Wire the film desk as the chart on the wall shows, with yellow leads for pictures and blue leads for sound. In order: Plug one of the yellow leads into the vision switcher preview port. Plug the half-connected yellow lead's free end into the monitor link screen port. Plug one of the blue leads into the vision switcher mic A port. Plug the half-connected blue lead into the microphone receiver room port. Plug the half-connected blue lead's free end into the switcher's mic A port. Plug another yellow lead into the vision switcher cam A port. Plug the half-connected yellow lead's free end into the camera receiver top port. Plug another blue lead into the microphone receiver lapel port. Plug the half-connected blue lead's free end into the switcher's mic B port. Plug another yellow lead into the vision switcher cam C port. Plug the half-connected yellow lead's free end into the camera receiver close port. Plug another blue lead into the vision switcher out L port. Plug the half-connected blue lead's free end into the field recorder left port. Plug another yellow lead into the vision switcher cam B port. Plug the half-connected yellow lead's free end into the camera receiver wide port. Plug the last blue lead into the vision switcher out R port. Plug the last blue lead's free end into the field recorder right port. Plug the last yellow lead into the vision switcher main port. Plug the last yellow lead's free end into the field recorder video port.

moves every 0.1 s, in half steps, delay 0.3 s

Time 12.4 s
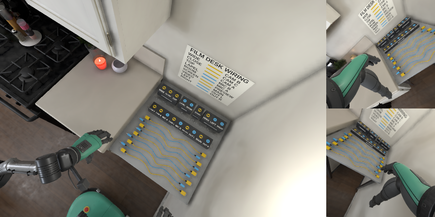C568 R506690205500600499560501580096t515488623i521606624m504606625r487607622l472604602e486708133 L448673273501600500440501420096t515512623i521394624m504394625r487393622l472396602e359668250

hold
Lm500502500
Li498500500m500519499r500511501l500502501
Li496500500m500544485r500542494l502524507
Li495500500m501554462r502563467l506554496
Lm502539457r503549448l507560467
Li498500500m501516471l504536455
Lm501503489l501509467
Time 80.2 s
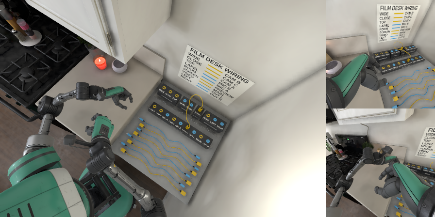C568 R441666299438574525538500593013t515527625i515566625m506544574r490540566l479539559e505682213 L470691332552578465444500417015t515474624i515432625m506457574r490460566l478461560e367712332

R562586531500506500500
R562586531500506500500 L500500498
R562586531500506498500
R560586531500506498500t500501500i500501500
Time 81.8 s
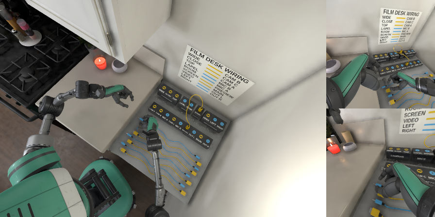C568 R488736323443574534552501586010t515529624i515565625m506544574r490540566l479539559e510721203 L471689333556575464446500416015t515474624i515432625m506457574r490460566l478461560e368712332

R510522505
R506516502
R502506500
hold
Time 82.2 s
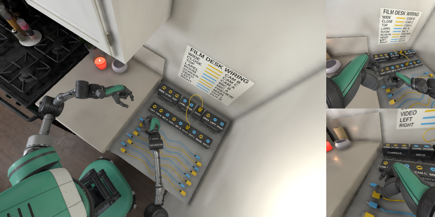C568 R491744325444575536554500584010t515529624i515565625m506544574r490540566l479539559e508724203 L471689333556575464446500416015t515474624i515432625m506457574r490460566l478461560e368712332

hold
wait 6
R492504505
R485510511502500502500
R481518512
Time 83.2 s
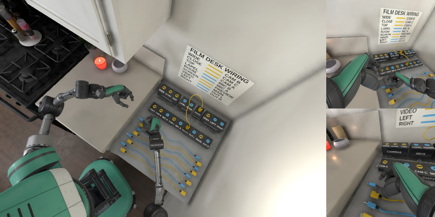C568 R492746325444575536554500584010t515529624i515565625m506544574r490540566l479539559e508725203 L471689333556575464446500416015t515474624i515432625m506457574r490460566l478461560e368712332

R483524513e493504509
R487526511
R489526507
R492522503
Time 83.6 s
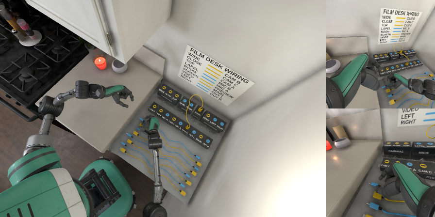C568 R489748327443574536554500584010t515529624i515565625m506544574r490540566l479539559e507727205 L471689333556575464446500416015t515474624i515432625m506457574r490460566l478461560e368712332

R496514502
R500506500
hold
hold
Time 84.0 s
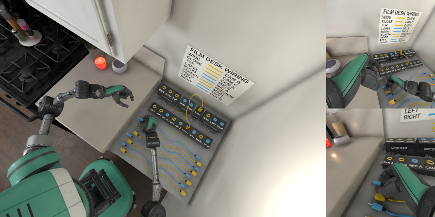C568 R487752329443574536554500584010t515529624i515565625m506544574r490540566l479539559e505728206 L471689333556575464446500416015t515474624i515432625m506457574r490460566l478461560e367712332

Rt499502500i500498500
Rt499504500i501496500
Rt499505500
Rt499505500i501495500
Rt498505500i500496500
Rt498505500i500496500
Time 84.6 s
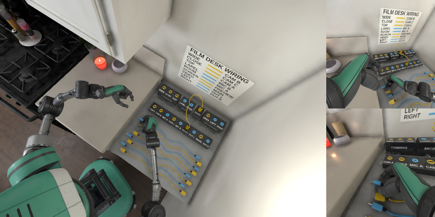C568 R487753329443574537554500584008t516531624i515563625m506544574r490540566l479539559e505728206 L471689333556575464446500416015t515474624i515432625m506457574r490460566l478461560e367712332

Rt498502499i500499499
Rt499513495i502488495m500500499r500500499l500500499
Rt501525489i504477489m500500497r500500497l500500497
Rt502532485i506471485l501500497
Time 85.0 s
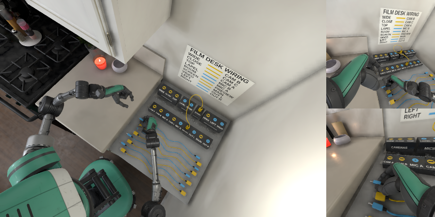C568 R487753329443574537554500584002t517534625i516559626m506544574r490540566l479539559e505728206 L470689333556575464446500416015t515474624i515432625m506457574r490460566l478461560e367712332

R502500500t501530486m500500497r500500497 L500500500
R502494500m500500497r500500497l501501497
R502488500t502529486m500500497
R500480500t501522490i504478490m500500497r500500497l500500498
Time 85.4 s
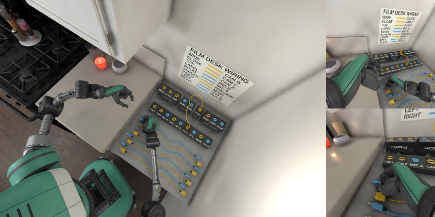C568 R487753329443574537554500584000t518537624i517558625m507544571r490540563l479539557e505728206 L471689333556575464446500416015t515474624i515432625m506457574r490460566l478461560e367712332

R498474498t500514495i502485495m500500497r500501497l500500498
R498476498t500512496i502487496m500500497l500500498
R500482500i502486495m500500497r500501498l500501498
R500490500m500500497
